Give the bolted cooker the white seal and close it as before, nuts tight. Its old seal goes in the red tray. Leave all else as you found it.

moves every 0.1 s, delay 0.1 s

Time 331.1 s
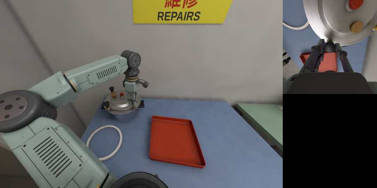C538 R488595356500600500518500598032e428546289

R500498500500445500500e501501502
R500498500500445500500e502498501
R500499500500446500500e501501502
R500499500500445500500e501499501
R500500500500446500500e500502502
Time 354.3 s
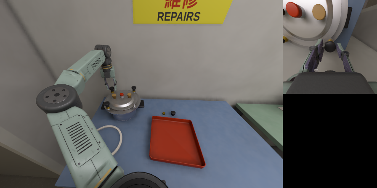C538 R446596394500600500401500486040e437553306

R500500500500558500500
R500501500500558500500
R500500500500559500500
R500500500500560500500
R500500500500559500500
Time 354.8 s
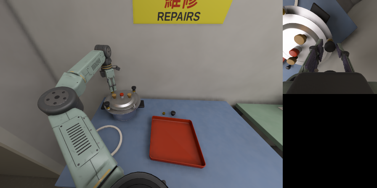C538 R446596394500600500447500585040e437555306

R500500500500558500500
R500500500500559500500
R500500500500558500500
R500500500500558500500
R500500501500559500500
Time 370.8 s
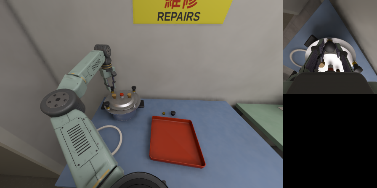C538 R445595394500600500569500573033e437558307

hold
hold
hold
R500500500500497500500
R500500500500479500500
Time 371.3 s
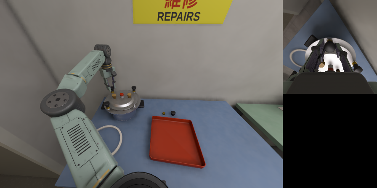C538 R445595394500600500568500573032e437558307

R500499500499460500500
R500499500499449500500
R500500500500448500500
R500500500500447500500
R500499500499447500500
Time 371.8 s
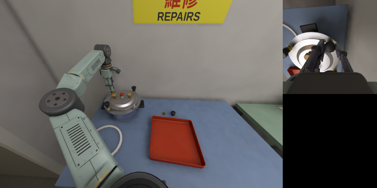C538 R445595394500600500501500600032e437557307

R501499500500448500500
R501499500500447500500
R500499500500447500500
R500499500500447500500
R500499500500448500500
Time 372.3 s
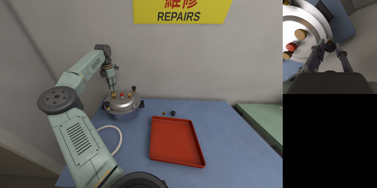C538 R445595394500600500425500567032e437554306

R500500501500449500500
R500500501500449500500
R500499501500447500500
R500499501500447500500
R500499501500448500500
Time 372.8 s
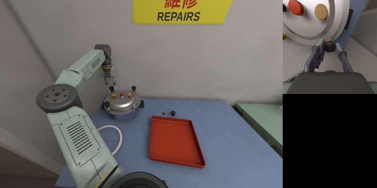C538 R445595394500600500404500471032e438552306

R500499501500448500500
R500499501500451500500
R500498501500469500500
R500496500500486500500
hold
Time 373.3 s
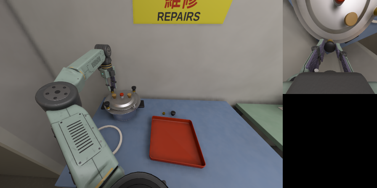C538 R446595394500600500449500414032e439550305

hold
R500496500500483500500
R500497500500464500500
R500498500500455500500
R500499500500457500500
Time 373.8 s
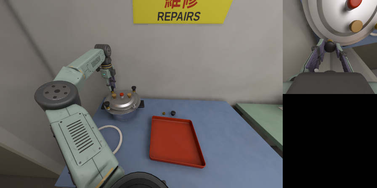C538 R446595394500600500480500402032e439549305

R500498500500472500500
R499498500
hold
hold
R500500500
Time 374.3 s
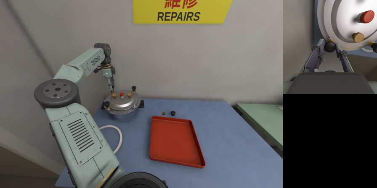C538 R445594394500600500512500401032e439547305

hold
R500499500
R501491500
R504482500500501500500
R514478499500508500500
R526482498500516501500
R542488497500520501500
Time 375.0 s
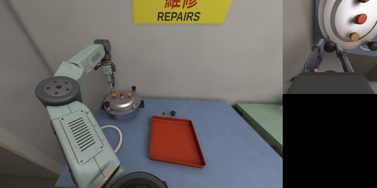C538 R448588394500600500508500400032e441545305

R555494496500521500500
R562498495499520499500e510500508
R564499496499520499500
R565500496500520500500
R565500495500521500500
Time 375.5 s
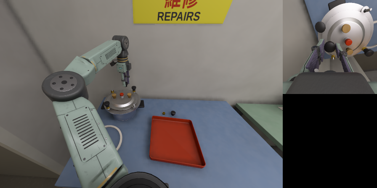C538 R475585392500600500472500404032e447543309

R566500495500521499500
R564501496500520499500
R558503496500520499500
R551507496500520500500
R543519497500521499500
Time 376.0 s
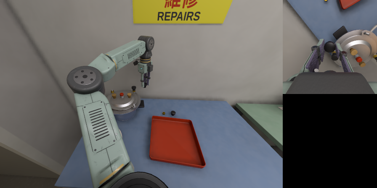C538 R508585390499600500439500421032e458542317

R533533498500520499500
R524549498500520499500
R516557498500520500500
R509563499500521500500
R504562500500520500500
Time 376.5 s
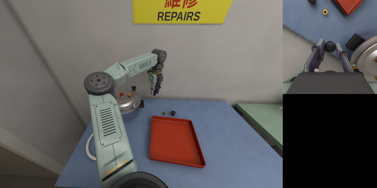C538 R524604388500600500415499448032e463551323

R501556500500515499500
R500545500501509499500
R500530500501504500500
R500519500
R500510500
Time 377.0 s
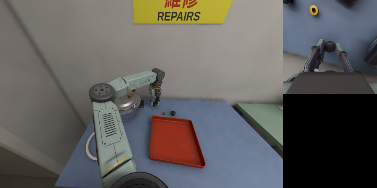C538 R526630388500600500405500469032e460564326

R500506500
R500503500
R500501500
hold
hold
R500501500500500500511
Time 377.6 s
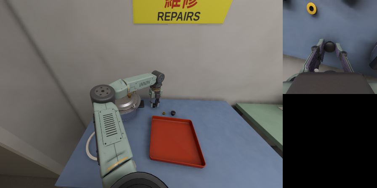C538 R526633388500600500405500469032e460566326

hold
hold
hold
R500494500
R500484500
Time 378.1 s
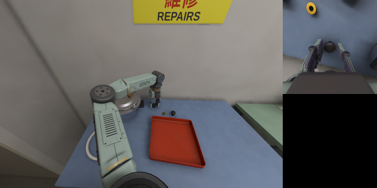C538 R526633388500600500405500469043e460566326

R500469500500499500490
R500456500500497500500
R498445500500494500500
R495439500500493500500
R490437501500493500500
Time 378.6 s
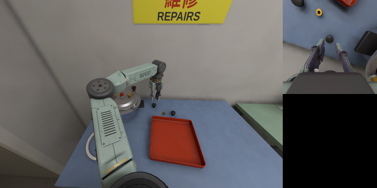C538 R525613388500600500407500464033e461557325

R483441502499492500500
R474452502499492500500
R465467502500492500500
R454482504500493500500
R445494504500493500500
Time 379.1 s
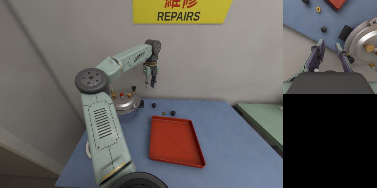C538 R515589389500600500412500453033e460545319

R439500505500493500500e473505485
R434501505500492501500
R432500505499492501500
R434500504499492500500
R434500505500493500500
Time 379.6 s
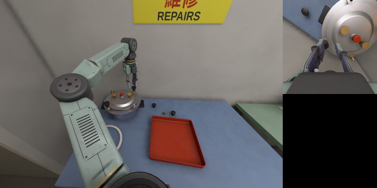C538 R480587391500600500420500440033e447546311

R433501505500493501500
R440503504500493501500
R449506504500492501500
R463509503500493501500
R478512502501494501500
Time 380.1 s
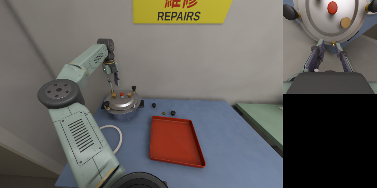C538 R450589393500600499429500430033e441548307

R490511501
R497508500500499500500
R500504500
hold
hold
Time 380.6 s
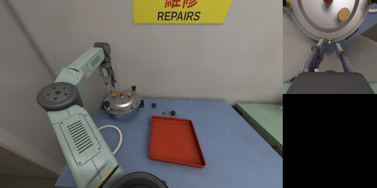C538 R445593394500600500432500427033e439551306

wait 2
R500510500
R500518499
R500521499
R500516500
R500510500
